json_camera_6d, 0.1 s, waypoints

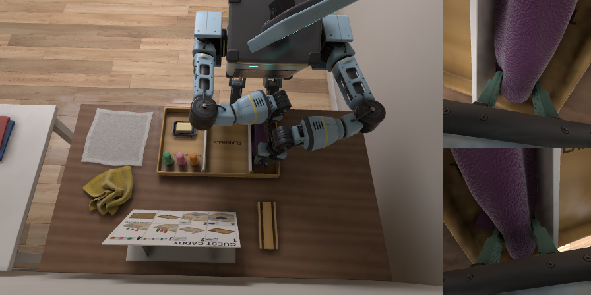R 173 -116 1268, -26 29 92, -97 -10 -24, 46. L 175 61 1191, -25 46 85, 97 13 21, 46. Base. Camera 1157, 1 -39 -92
{"right": {"position": [0.173, -0.116, 1.268], "rotation": [-0.018, 0.952, -0.306, -0.966, -0.095, -0.241], "gripper": 0.046}, "left": {"position": [0.175, 0.061, 1.191], "rotation": [0.016, -0.879, 0.476, 0.969, 0.130, 0.209], "gripper": 0.046}, "base": [0.000, 0.000, 0.000]}

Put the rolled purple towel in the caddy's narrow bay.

{"right": {"position": [0.174, -0.116, 1.267], "rotation": [-0.015, 0.951, -0.308, -0.968, -0.090, -0.233], "gripper": 0.046}, "left": {"position": [0.175, 0.060, 1.189], "rotation": [0.011, -0.880, 0.475, 0.971, 0.122, 0.205], "gripper": 0.046}, "base": [0.000, 0.000, 0.001]}
